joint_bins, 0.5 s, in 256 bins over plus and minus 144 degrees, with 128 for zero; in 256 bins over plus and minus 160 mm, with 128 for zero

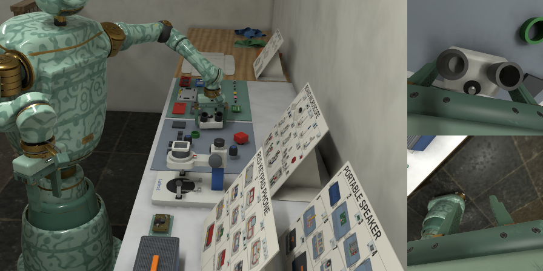R joints 90 80 -71 102 134 -124 66, 436 -464 238, 0 0 -100, 0 -100 0, 53. L joints 67 86 -86 98 104 -73 -21, 379 517 29, 0 0 -100, -83 -56 0, 110. Torso joints 285. Base. Camera 1117 -1066 826, -39 81 -44, 89 45 3

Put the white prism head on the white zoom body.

128 128 128 128 128 128 128 124 128 128 128 128 128 128 128 207 128 128 128 128
